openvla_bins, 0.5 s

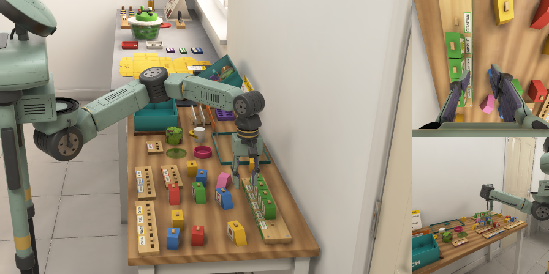R 119 130 1746, -2 92 40, -99 5 -15, 43. Base. Camera 926, 3 -92 -40

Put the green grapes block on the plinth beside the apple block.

53 108 169 128 118 123 91 128 128 128
